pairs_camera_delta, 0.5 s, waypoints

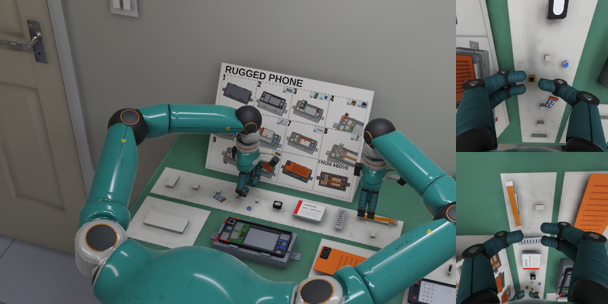R 349 138 1777, 1 77 64, -31 61 -73, 25, tips 0 -21 130, 12 20 131, -12 21 131. L 55 98 1922, 3 76 65, -38 61 -69, 17, tips 0 18 129, 12 -16 131, -12 -16 130. Base. Camera 1331, -2 -77 -64

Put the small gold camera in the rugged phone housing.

R: position x=+0 y=+1 z=+1 grip=+1 thumb thumb_x=+0 thumb_y=+0 thumb_z=+0 index index_x=+0 index_y=+0 index_z=+0 middle middle_x=+0 middle_y=+0 middle_z=+0 | L: position x=+0 y=+13 z=+11 grip=+1 thumb thumb_x=+0 thumb_y=+0 thumb_z=+0 index index_x=+0 index_y=+0 index_z=+0 middle middle_x=+0 middle_y=+0 middle_z=+0 | base forward=+0 left=+0 turn_left=+0.0
